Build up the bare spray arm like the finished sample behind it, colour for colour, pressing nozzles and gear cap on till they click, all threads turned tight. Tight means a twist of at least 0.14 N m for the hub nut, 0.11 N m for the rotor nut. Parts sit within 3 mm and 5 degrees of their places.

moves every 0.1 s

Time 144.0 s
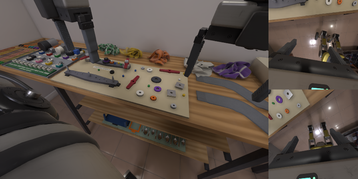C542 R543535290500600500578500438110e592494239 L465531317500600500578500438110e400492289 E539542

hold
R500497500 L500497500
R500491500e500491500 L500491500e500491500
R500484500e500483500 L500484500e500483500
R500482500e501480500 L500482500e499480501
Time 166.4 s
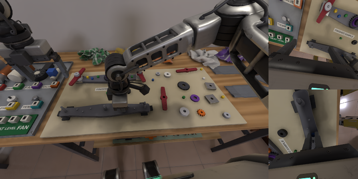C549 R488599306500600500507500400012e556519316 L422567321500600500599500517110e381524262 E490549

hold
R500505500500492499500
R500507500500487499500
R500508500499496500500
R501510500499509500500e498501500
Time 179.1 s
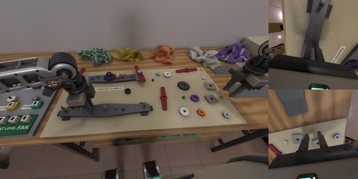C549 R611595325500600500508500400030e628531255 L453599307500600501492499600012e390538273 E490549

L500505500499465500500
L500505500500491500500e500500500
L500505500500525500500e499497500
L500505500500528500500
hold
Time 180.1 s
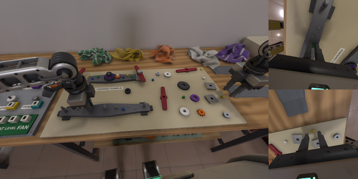C549 R611595325500600500509500400030e628531255 L453599307500600500484500599012e390537273 E490549

L500511500500509500500
L500513500500510500500
L500514500
L500514500
L500513500
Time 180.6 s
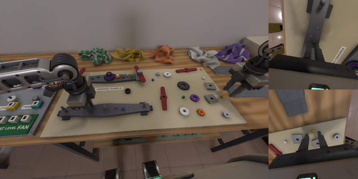C549 R611595325500600500508500400030e628531256 L453600307499600501493499600012e390538273 E490549

L500507500
L500503500
L500500500
L500498500
L500497500
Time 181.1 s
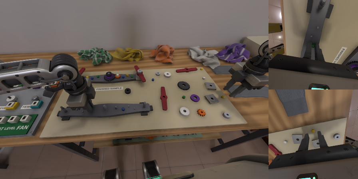C549 R611594325500600500509500400030e628531255 L453600307500600500493500600012e390538272 E490549

hold
hold
hold
hold
R500506500 L500501500
R500512500 L500503500500500500512
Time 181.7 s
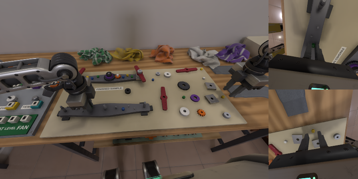C549 R611595325500600500508500400030e628531255 L453599307500600500493500600012e390538272 E490549

R499518501
R499521501
R500517500
R500511500 L500499500
R500505500 L499495500
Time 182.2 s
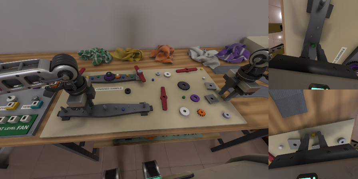C549 R610604325500600500508500400030e628531257 L453600307500600500493500600024e390538272 E490549

R500502500500500500470 L497489499
L488481494
L477476489
L466476485
L459478482
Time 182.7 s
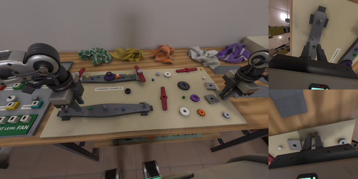C549 R610604325500600500508500400012e627531257 L444590303500600501493499600024e383533264 E490549

L456480480
R500498500 L455482480
R500493500 L455484480
R498485500 L454484480
R491473499 L454484479499500500500
